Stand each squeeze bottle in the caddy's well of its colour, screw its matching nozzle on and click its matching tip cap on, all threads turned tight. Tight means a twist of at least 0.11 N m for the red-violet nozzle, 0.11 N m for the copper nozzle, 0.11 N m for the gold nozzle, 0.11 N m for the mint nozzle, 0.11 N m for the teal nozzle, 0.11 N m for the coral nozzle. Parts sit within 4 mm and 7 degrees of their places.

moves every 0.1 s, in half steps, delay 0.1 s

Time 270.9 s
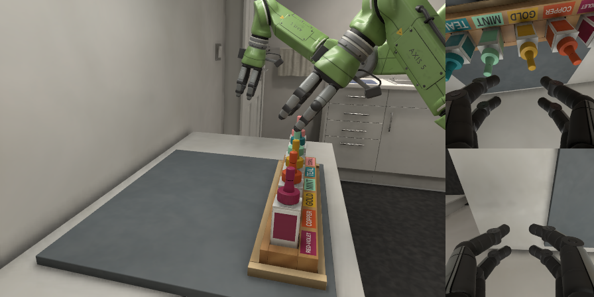C519 R520540515480597514473509404027t519478647i518522646m482522646r482479646e590510465 L539536411450586512452484414060t518538647i518462646m482462647r482538647e599528354

L537508627456584473500
L537520627461586470500
L534528624469588469500
L530538611476590468500
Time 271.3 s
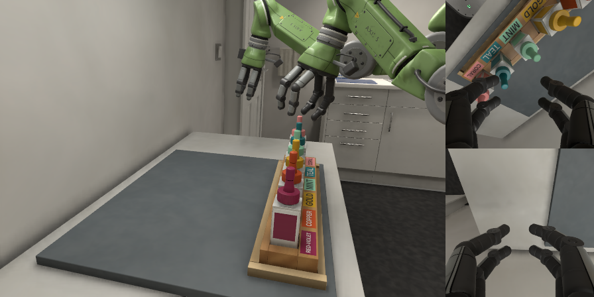C519 R520540515480597514473509404027t519478647i518522646m482522646r482479646e590510465 L546538435471596506414477455060t518538647i518462646m482462647r482538647e593516370

L526548596483586467500
L516560561491570473500
L507568529496550481500
L504582507500526489500
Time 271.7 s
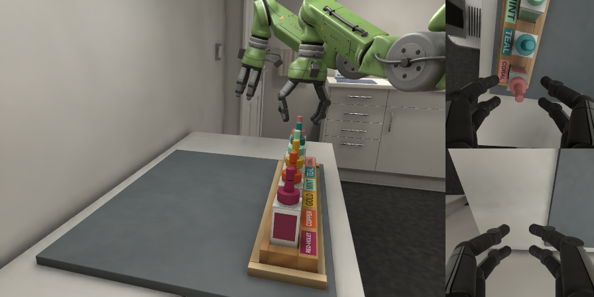C519 R519540515480597514473509404027t519478647i518522646m482522646r482479646e590510465 L552550455497600499402497518060t518538647i518462646m482462647r482538647e585510388

L501586499e496542496
L499570496e502534490
Re499496501 L500544497
L501520499501500501500
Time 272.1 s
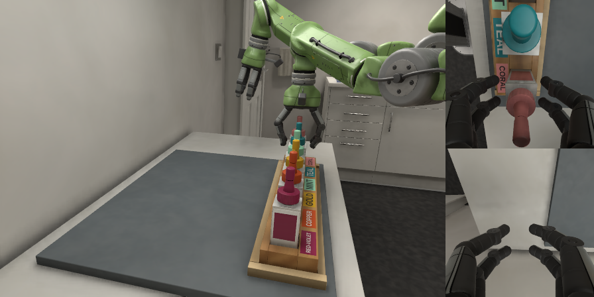C519 R520540515480597514473509404027t519478647i518522646m482522646r482479646e590511465 L552564456501600499403501525060t518538647i518462646m482462647r482538647e585515387

hold
hold
hold
L500504497
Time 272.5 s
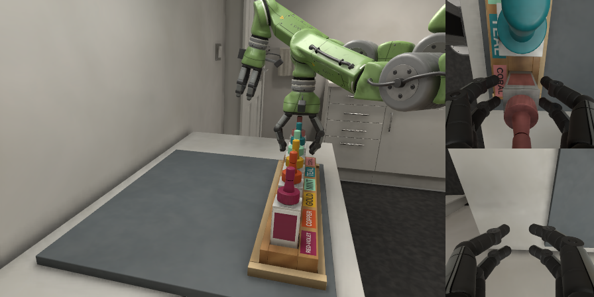C519 R520540515480597514473509404027t519478647i518522646m482522646r482479646e590510465 L552567456500600500403500525060t518538647i518462646m482462647r482538647e585516387

L500510497
L500514497
L500514497
L501518499
